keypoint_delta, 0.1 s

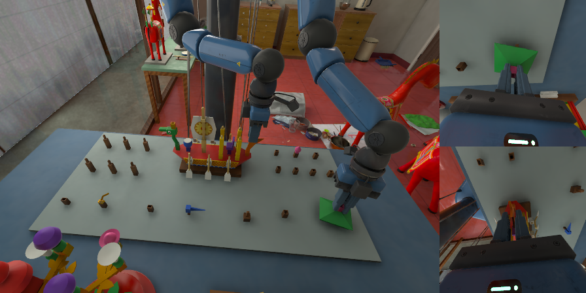R 122 404 474, 0 100 0, -8 0 -100, 15. L 358 488 281, -7 98 -19, 93 0 -36, 13. Base. Camera 560, 3 69 72, 100 -4 0

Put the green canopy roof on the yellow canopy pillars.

R500499499502499505501499496 L500489500496499502504499499 B500500500
